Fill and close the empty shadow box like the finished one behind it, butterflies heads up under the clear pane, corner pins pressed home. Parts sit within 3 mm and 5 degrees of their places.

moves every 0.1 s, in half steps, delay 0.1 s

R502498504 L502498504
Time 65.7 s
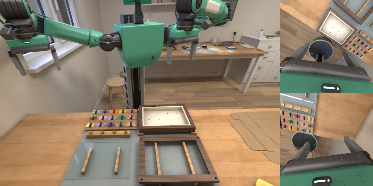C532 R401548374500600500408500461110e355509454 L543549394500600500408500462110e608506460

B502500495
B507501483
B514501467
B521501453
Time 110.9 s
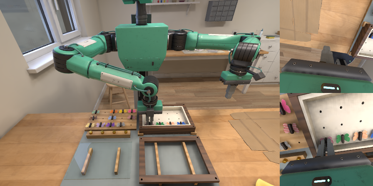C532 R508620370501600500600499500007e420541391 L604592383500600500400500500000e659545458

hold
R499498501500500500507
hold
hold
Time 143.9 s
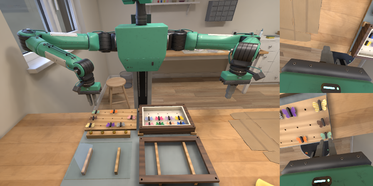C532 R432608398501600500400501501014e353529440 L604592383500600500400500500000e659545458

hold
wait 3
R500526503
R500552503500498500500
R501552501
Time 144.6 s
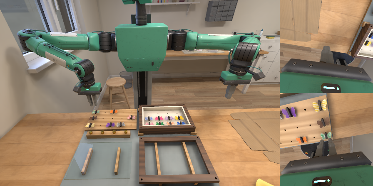C532 R433610398501600500400501501014e353530439 L604592383500600500400500500000e659545458

R500540503
R500526503
R499514501
R499504501
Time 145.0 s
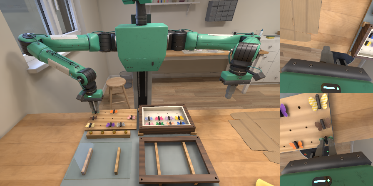C532 R433620398501600500400501500014e354534437 L604592383500600500400500500000e659545458

hold
R499500501500500500496
hold
R499500501500500500496
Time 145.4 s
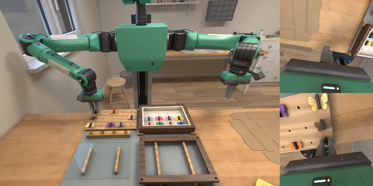C532 R433620398501600500400501500010e354534437 L604592383500600500400500500000e659545458

R500498503500500500497
hold
hold
hold
R500500500499500499497
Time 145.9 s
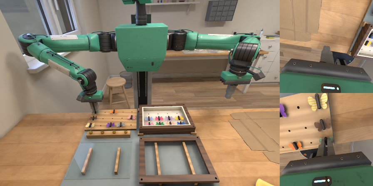C532 R433621398500600500400500500007e354534437 L604592383500600500400500500000e659545458

hold
R499500501500500500500
hold
R499496501
R499484501
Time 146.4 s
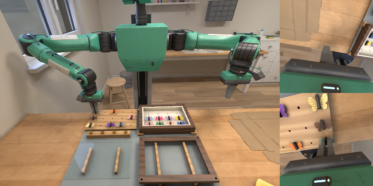C532 R433621398501600500400501500007e354534437 L604592383500600500400500500000e659545458

R501466501e499482504
R510444501e501472501
R526432502e514466488
R559450498
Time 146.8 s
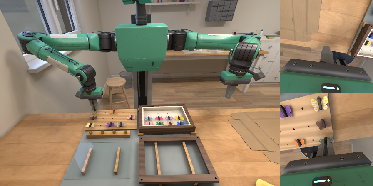C532 R434613398501600500400501500007e354531438 L604592383500600500400500500000e659545458

R593476494
R610494494
R613500497e592484405
R609500498e596486415
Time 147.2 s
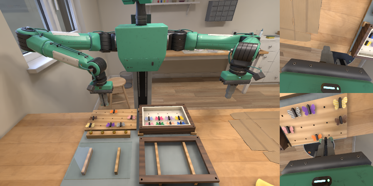C532 R451607397500600500400500500007e366525423 L604592383500600500400500500000e659545458

R609498498e604490422
R610498497
R609500495
R609500495
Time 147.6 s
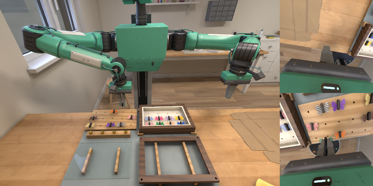C532 R476607395500600500400500500007e388523405 L604592383500600500400500500000e659545458

R609500495e606502454
R609498495e609500463
R607498497e608506470
R607500497e605512476
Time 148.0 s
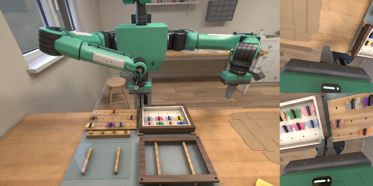C532 R500607394500600500400500500007e412523395 L604592383500600500400500500000e659545458

R607500497e607512483
R607500497
R607498497
R603498495
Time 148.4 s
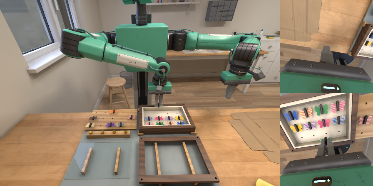C532 R521607393500600500400500500007e436525391 L604592383500600500400500500000e659545458

R593498497e591512506
R571498498
R545498499
R520498499
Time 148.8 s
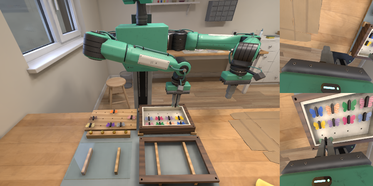C532 R545607392500600500400500500007e455528391 L604592383500600500400500500000e659545458

hold
R499498501
hold
R499502501
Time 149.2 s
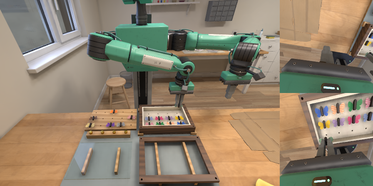C532 R548607391500600500400500500007e458529392 L604592383500600500400500500000e659545457

R497522503
R497542503
R497544503
R497534503
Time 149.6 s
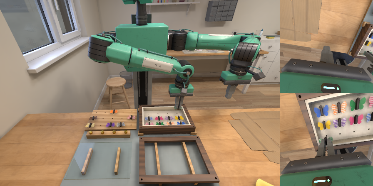C532 R548612391500600500400500500007e458532391 L604592383500600500400500500000e659545458

R497524503
R499514501
R499510501
R500510503
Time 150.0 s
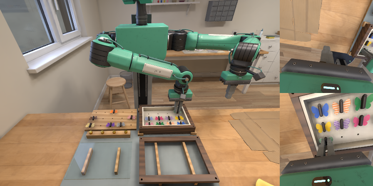C532 R548618391500600500400500500007e459536391 L604592383500600500400500500000e659545458

R499506501
hold
hold
R497498503500502500507
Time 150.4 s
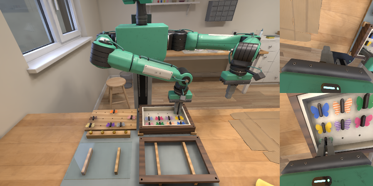C532 R548620391500600500400500500007e459537391 L604592383500600500400500500000e659545458

hold
hold
R499500501
R499496501e504494501
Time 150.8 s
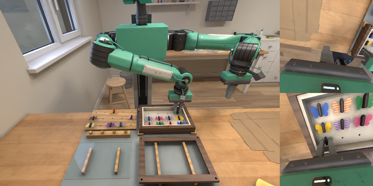C532 R548620391500600500400500501014e459537391 L604592383500600500400500500000e659545458

R499484501
R496466502
R482444499
R463430493
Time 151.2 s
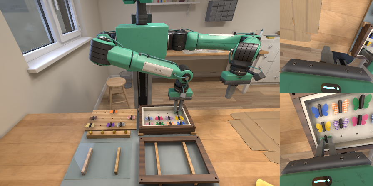C532 R548617391500600500400500501014e459534391 L604592383500600500400500500000e659545458

R432452485e435464496
R405482482
R392498478
R390500476
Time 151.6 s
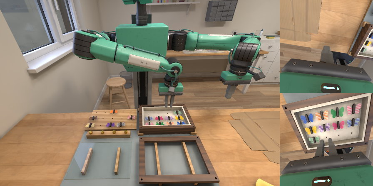C532 R531607388501600500400501501014e444527390 L604592383500600500400500500000e659545457

R392500478e403494507
R393500479
R392500478
R392500478
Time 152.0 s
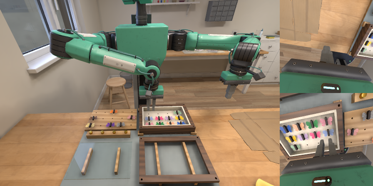C532 R508607383501600500400501501014e422525392 L604592383500600500400500500000e659545458

R392500478e407498528
R392500478e412496532
R392500478e416500536
R392502478
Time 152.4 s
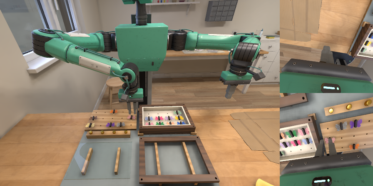C532 R484608377501600500400501501014e400525398 L604592383500600500400500500000e659545458

R397500478
R407500482
R427500487
R452500493e472498521
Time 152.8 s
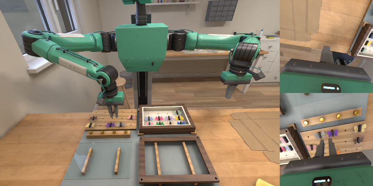C532 R463608373501600500400501501014e382527408 L604592383500600500400500500000e659545458

R476498496
hold
R499498501
hold
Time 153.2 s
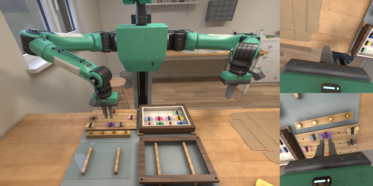C532 R459608372501600500400501501014e378527411 L604592383500600500400500500000e659545458

hold
hold
R500526503
R500550503500498500500
R499552501
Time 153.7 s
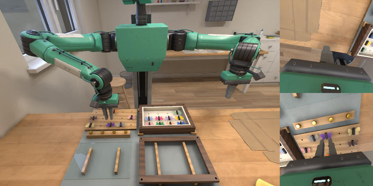C532 R459612372500600500400500501014e379528411 L604592383500600500400500500000e659545458

R499540501
R499526501
R499514501
hold
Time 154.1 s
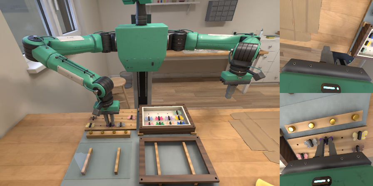C532 R459620372500600500400500500014e380533409 L604592383500600500400500500000e659545458

hold
R497500503499500499496
hold
R499500501500500500496
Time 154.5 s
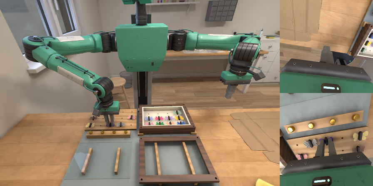C532 R459620372501600500400501500010e379533409 L604592383500600500400500500000e659545458

R499498501500500500497
hold
hold
R499498501500500500497
hold
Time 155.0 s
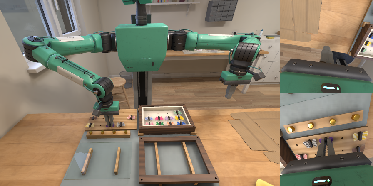C532 R459620372501600500400501500007e379533409 L604592383500600500400500500000e659545458

hold
R499484501
R500466503e500478503
R509442505
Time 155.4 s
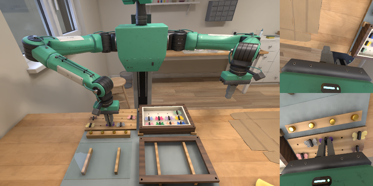C532 R459618372501600500400501500007e379533409 L604592383500600500400500500000e659545458

R524430509
R559450517
R590476524e567484458
R604492527e583486452
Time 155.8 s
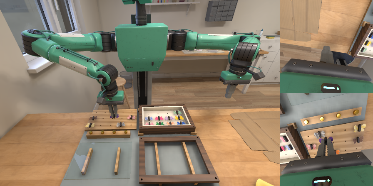C532 R468607374501600500400501500007e382527408 L604592383500600500400500500000e659545458

R606498528
R606500531
R606500531
R603500531e597502467
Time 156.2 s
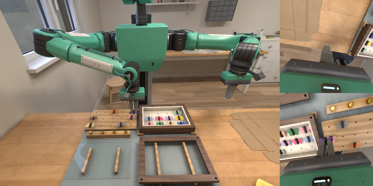C532 R491607380500600500400500500007e401525398 L604592383500600500400500500000e659545458

R606500531e600498473
R606500531
R604500529
R600500528
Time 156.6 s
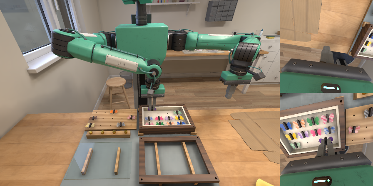C532 R515607386500600500400500500007e423525392 L604592383500600500400500500000e659545458

R591500526e593510494
R569500521e572504499
R544498514
R519498509
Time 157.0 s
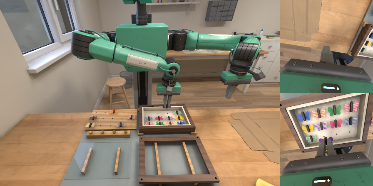C532 R533608391500600500400500500007e443527390 L604592383500600500400500500000e659545458

hold
hold
hold
R499498501
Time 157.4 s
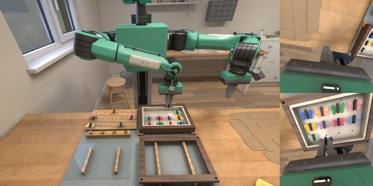C532 R535608391501600500400501500007e445527390 L604592383500600500400500500000e659545457

hold
R499510501
R499532504
R499542504
R499538501
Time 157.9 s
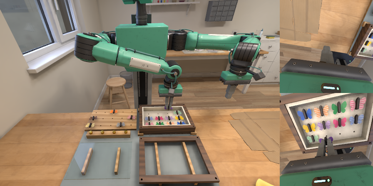C532 R535612392500600500400500500007e446529390 L604592383500600500400500500000e659545458

R499528501
R499518501
R499512504
R497512503
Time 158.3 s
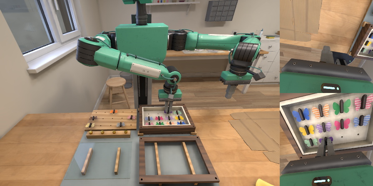C532 R535618391500600500400500500007e446533390 L604592383500600500400500500000e659545458

R499510501
R499504501
hold
hold
R499498501500502500507
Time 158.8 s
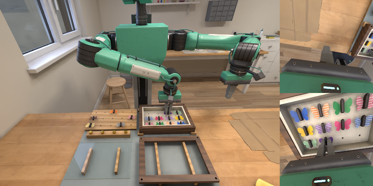C532 R535620391500600500400500500007e447535389 L604592383500600500400500500000e659545458

hold
hold
hold
R499490501
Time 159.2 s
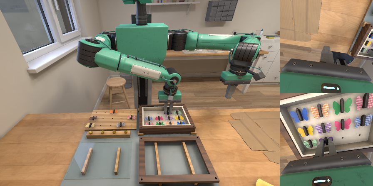C532 R535620391500600500400500501014e447535389 L604592383500600500400500500000e659545458

R499474501e503478503
R489452500e492468503
R474434498
R447440492
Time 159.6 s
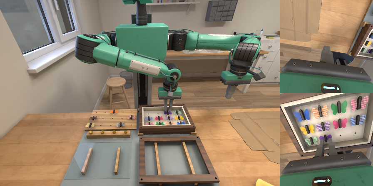C532 R533613391500600500400500501014e446530390 L604592383500600500400500500000e659545458

R415468486
R395492481e403488507
R389500481e403490513
R392500481
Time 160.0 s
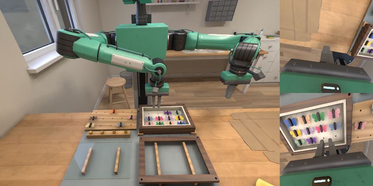C532 R515607388501600500400501501014e428525391 L604592383500600500400500500000e659545458

R392500481
R389502481
R389500481e405502534
R392500481e408498540
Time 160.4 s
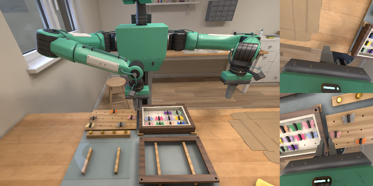C532 R491607383501600500400501501014e406525396 L604592383500600500400500500000e659545458

R390500479e412500544
R390500479e417502548
R391500482
R391500482
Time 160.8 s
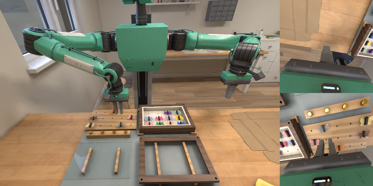C532 R467607378501600500400501501014e385525407 L604592383500600500400500500000e659545458

R392500481
R395502481e438508554
R399502482e445508553
R415500486e460506542
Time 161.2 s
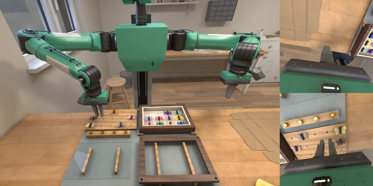C532 R444608374501600500400501501014e369527419 L604592383500600500400500500000e659545458

R440500490
R464498494
hold
R497498500
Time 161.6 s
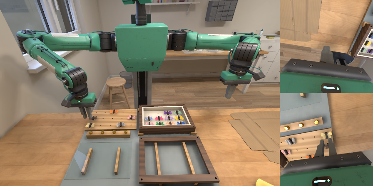C532 R432608372501600500400501501014e362528427 L604592383500600500400500500000e659545458

hold
hold
R500524503
R500550503
R500552503500498500500
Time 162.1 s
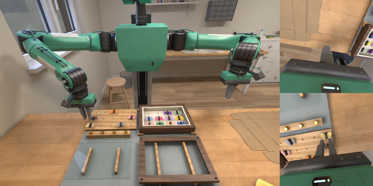C532 R433610372501600500400501501014e362529427 L604592383500600500400500500000e659545458

R500540503
R500526503
R499514501
hold
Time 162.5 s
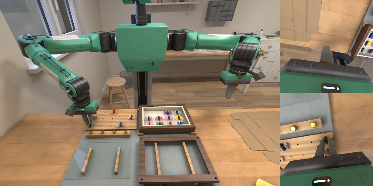C532 R433619372501600500400501500014e363534425 L604592383500600500400500500000e659545458

R500500503
R500498503500500500496
hold
R499498501500500500497
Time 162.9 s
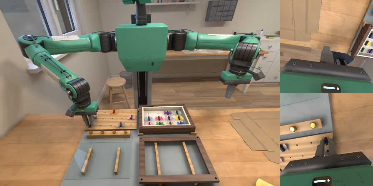C532 R433620372501600500400501500010e363534425 L604592383500600500400500500000e659545458

hold
hold
hold
R500484503500500500497
R501466501e501480501
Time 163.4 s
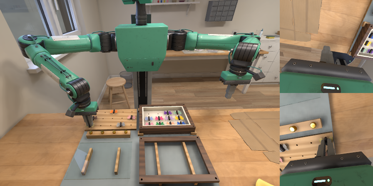C532 R433620372501600500400501500007e363534425 L604592383500600500400500500000e659545458

R510444504
R524432506
R558448514
R591474523e549480450
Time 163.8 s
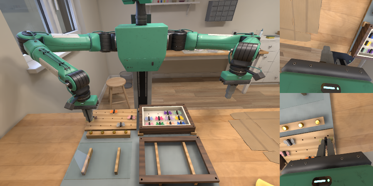C532 R435610372501600500400501500007e363529426 L604592383500600500400500500000e659545458

R605494525e562486440
R608498525e573490437
R608500525e577494438
R607500526e579494442
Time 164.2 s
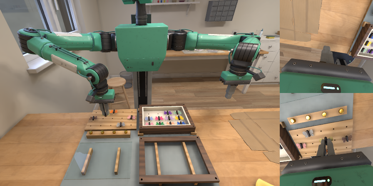C532 R457607377500600500400500500007e376525414 L604592383500600500400500500000e659545458

R606500528e585500445
R607500526e589496449
R605500525
R605500525
